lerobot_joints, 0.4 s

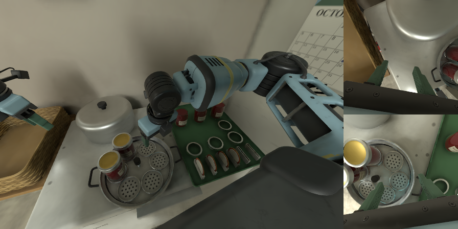R joints 123 34 -93 121 85 -83 69, 438 -92 149, 21 8 -97, 32 -95 -1, 80. L joints 139 38 -115 80 -69 76 -6, 606 255 204, 13 -11 -99, -67 -74 -1, 58. Torso joints 430. Base. Camera 177 -34 496, 67 -30 -68, -41 -91 0
{"right_j1.pos": 122.6, "right_j2.pos": 34.1, "right_j3.pos": -92.5, "right_j4.pos": 120.8, "right_j5.pos": 85.5, "right_j6.pos": -83.0, "right_j7.pos": 68.7, "right_grip.pos": 73, "left_j1.pos": 139.3, "left_j2.pos": 38.2, "left_j3.pos": -114.8, "left_j4.pos": 79.7, "left_j5.pos": -68.7, "left_j6.pos": 75.8, "left_j7.pos": -6.1, "left_grip.pos": 53, "t1.pos": 430.5, "forward.pos": 0.0, "left.pos": 0.0, "turn_left.pos": 0.0}

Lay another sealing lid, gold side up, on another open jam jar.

{"right_j1.pos": 117.2, "right_j2.pos": 63.7, "right_j3.pos": -91.6, "right_j4.pos": 137.1, "right_j5.pos": 79.6, "right_j6.pos": -69.9, "right_j7.pos": 33.2, "right_grip.pos": 73, "left_j1.pos": 139.2, "left_j2.pos": 38.2, "left_j3.pos": -114.8, "left_j4.pos": 79.7, "left_j5.pos": -68.8, "left_j6.pos": 75.7, "left_j7.pos": -6.0, "left_grip.pos": 53, "t1.pos": 431.0, "forward.pos": 0.0, "left.pos": 0.1, "turn_left.pos": 0.0}
